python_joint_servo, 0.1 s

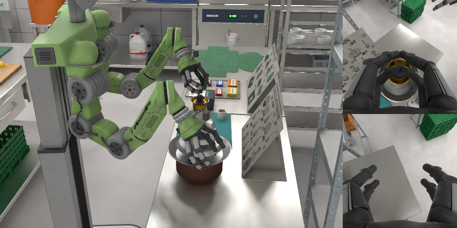R joints 30 -13 75 87 126 140 -144, 496 -435 360, 56 -32 -76, -50 -87 0, 95, tips 18 -55 147, 18 56 147, -18 56 147, -18 -56 147. L joints -13 -16 88 75 82 -134 117, 494 -34 406, 40 -63 -67, -84 -54 0, 0, tips 19 6 145, 18 -7 144, -18 -6 144, -18 7 144. Torso joints 731. Base. Camera 365 -1576 1149, 0 87 -48, 100 -2 -3
right.servo_j([0.520, -0.223, 1.317, 1.512, 2.195, 2.452, -2.519])
right.gripper.move(0.095)
right.move_thumb(0.018, -0.055, 0.147)
right.move_index(0.018, 0.056, 0.147)
right.move_middle(-0.018, 0.056, 0.147)
right.move_ring(-0.018, -0.056, 0.147)
left.servo_j([-0.230, -0.281, 1.533, 1.317, 1.435, -2.336, 2.033])
left.gripper.move(0.000)
left.move_thumb(0.019, 0.006, 0.145)
left.move_index(0.018, -0.007, 0.144)
left.move_middle(-0.018, -0.006, 0.144)
left.move_ring(-0.018, 0.007, 0.144)
torso.move(0.731)
base.move(0.000, 0.000, 0.000)

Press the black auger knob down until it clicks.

right.move_thumb(0.018, -0.055, 0.146)
right.move_index(0.018, 0.056, 0.146)
left.servo_j([-0.230, -0.280, 1.539, 1.313, 1.438, -2.340, 2.038])
left.move_thumb(0.019, 0.007, 0.145)
left.move_index(0.018, -0.008, 0.145)
left.move_middle(-0.018, -0.008, 0.144)
left.move_ring(-0.018, 0.008, 0.144)
